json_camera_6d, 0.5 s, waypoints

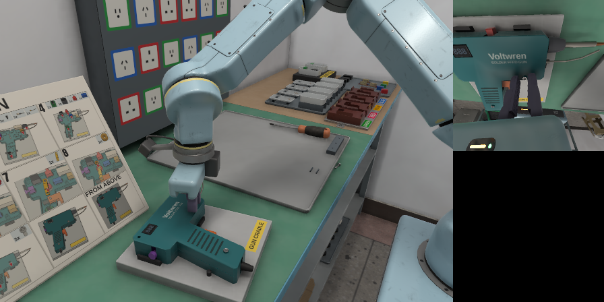R -57 86 587, -2 88 47, 15 -46 88, 14. Base. Camera 414, 1 -89 -46
{"arm": {"position": [-0.057, 0.086, 0.587], "rotation": [-0.988, -0.090, 0.126, 0.153, -0.457, 0.876], "gripper": 0.014}, "base": [0.000, 0.000, 0.000]}

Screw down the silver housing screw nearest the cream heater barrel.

{"arm": {"position": [-0.057, 0.087, 0.585], "rotation": [-0.988, -0.091, 0.128, 0.156, -0.456, 0.876], "gripper": 0.000}, "base": [0.000, 0.000, 0.000]}
